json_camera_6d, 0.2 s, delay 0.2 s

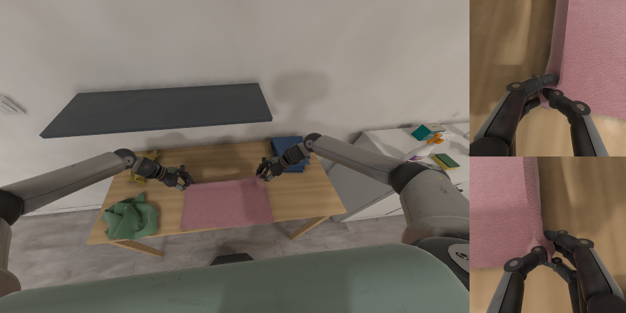R 138 100 813, -54 49 68, -6 -83 55, 0, tips 0 -2 143, 23 3 144, 0 14 148, -23 -6 141. L -232 135 783, 52 41 75, 16 82 -56, 2, tips 0 0 143, 23 2 144, 0 -20 148, -23 -18 144. Base. Head -6 52. Camera 767, 0 -61 -79
{"right": {"position": [0.138, 0.100, 0.813], "rotation": [-0.840, -0.257, -0.478, -0.061, -0.830, 0.554], "gripper": 0.000, "thumb": [0.000, -0.002, 0.143], "index": [0.023, 0.003, 0.144], "middle": [0.000, 0.014, 0.148], "ring": [-0.023, -0.006, 0.141]}, "left": {"position": [-0.232, 0.135, 0.783], "rotation": [0.839, -0.408, -0.360, 0.158, 0.816, -0.557], "gripper": 0.002, "thumb": [0.000, 0.000, 0.143], "index": [0.023, 0.002, 0.144], "middle": [0.000, -0.020, 0.148], "ring": [-0.023, -0.018, 0.144]}, "base": [0.000, 0.000, 0.000], "head": [-0.105, 0.908]}

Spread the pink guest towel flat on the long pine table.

{"right": {"position": [0.134, 0.088, 0.850], "rotation": [-0.848, -0.248, -0.468, -0.050, -0.842, 0.538], "gripper": 0.000, "thumb": [0.000, 0.019, 0.129], "index": [0.023, -0.002, 0.141], "middle": [0.000, -0.006, 0.140], "ring": [-0.023, -0.007, 0.140]}, "left": {"position": [-0.235, 0.124, 0.821], "rotation": [0.847, -0.398, -0.353, 0.170, 0.831, -0.530], "gripper": 0.000, "thumb": [0.000, -0.020, 0.129], "index": [0.023, 0.009, 0.140], "middle": [0.000, 0.000, 0.140], "ring": [-0.023, -0.014, 0.143]}, "base": [0.000, 0.000, 0.000], "head": [-0.103, 0.906]}
